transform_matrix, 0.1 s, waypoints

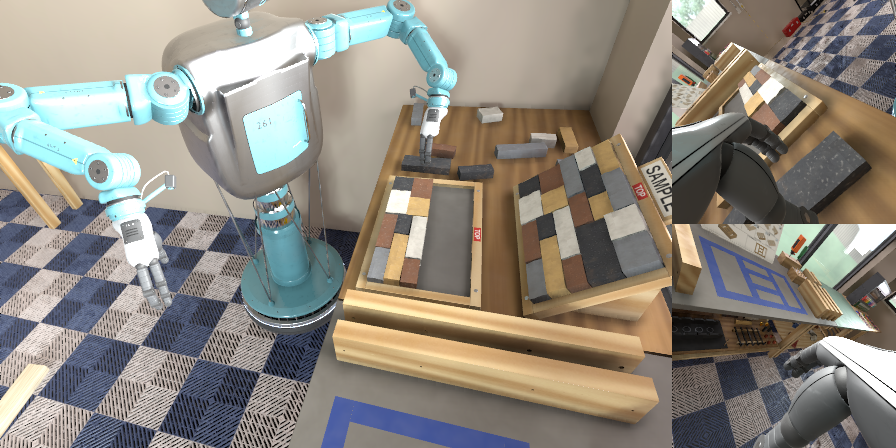R 380 -475 164, 0 0 -100, 91 -42 0, 96, tips 15 -12 123, 21 106 124, 4 106 125. L 404 352 45, 0 1 -100, -45 89 0, 73, tips 15 -3 124, 21 -91 126, 4 -90 125. Base. Camera 1005 -527 715, -58 46 -67, 69 72 -10
right matrix: 0.423 0.906 0.001 0.380 0.906 -0.423 -0.005 -0.475 -0.004 0.003 -1.000 0.164; gripper: 0.096; thumb: 0.015 -0.012 0.123; index: 0.021 0.106 0.124; middle: 0.004 0.106 0.125
left matrix: -0.891 -0.455 0.001 0.404 -0.455 0.891 0.005 0.352 -0.003 0.004 -1.000 0.045; gripper: 0.073; thumb: 0.015 -0.003 0.124; index: 0.021 -0.091 0.126; middle: 0.004 -0.090 0.125
base: 0.000 0.000 0.000

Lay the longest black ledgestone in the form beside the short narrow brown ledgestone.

right matrix: 0.423 0.906 0.004 0.381 0.906 -0.423 -0.004 -0.475 -0.003 0.005 -1.000 0.164
left matrix: -0.888 -0.460 0.000 0.405 -0.460 0.888 -0.005 0.351 0.002 -0.005 -1.000 0.023; gripper: 0.061; thumb: 0.015 -0.009 0.124; index: 0.021 -0.085 0.126; middle: 0.004 -0.083 0.125
base: 0.001 0.000 0.000
